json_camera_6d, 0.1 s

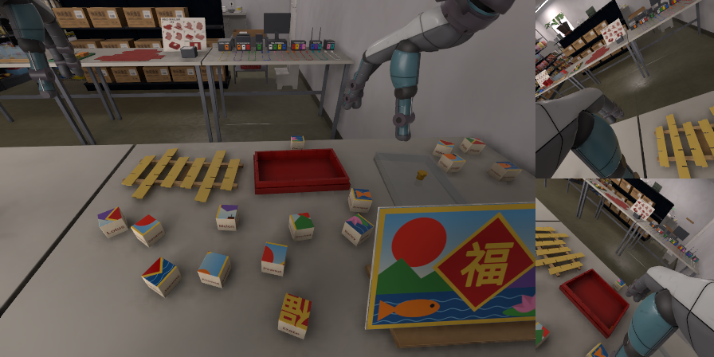R 202 -122 423, 0 77 63, -33 -60 73, 119, tips 21 -14 152, 30 130 154, 6 130 155. L -401 -197 433, 0 77 63, 33 60 -73, 119, tips 22 14 152, 30 -130 154, 6 -130 154. Base. Camera 429, 0 -77 -63
{"right": {"position": [0.202, -0.122, 0.423], "rotation": [-0.945, 0.208, -0.254, -0.328, -0.598, 0.732], "gripper": 0.119, "thumb": [0.021, -0.014, 0.152], "index": [0.030, 0.130, 0.154], "middle": [0.006, 0.130, 0.155]}, "left": {"position": [-0.401, -0.197, 0.433], "rotation": [0.944, -0.208, 0.254, 0.329, 0.597, -0.732], "gripper": 0.119, "thumb": [0.022, 0.014, 0.152], "index": [0.030, -0.130, 0.154], "middle": [0.006, -0.130, 0.154]}, "base": [0.000, 0.000, 0.000]}

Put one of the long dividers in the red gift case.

{"right": {"position": [0.203, -0.121, 0.422], "rotation": [-0.945, 0.207, -0.255, -0.328, -0.598, 0.731], "gripper": 0.119, "thumb": [0.021, -0.014, 0.152], "index": [0.030, 0.130, 0.154], "middle": [0.006, 0.130, 0.155]}, "left": {"position": [-0.400, -0.197, 0.432], "rotation": [0.944, -0.208, 0.255, 0.329, 0.598, -0.731], "gripper": 0.119, "thumb": [0.022, 0.014, 0.152], "index": [0.030, -0.130, 0.154], "middle": [0.006, -0.130, 0.154]}, "base": [0.032, 0.025, -0.016]}
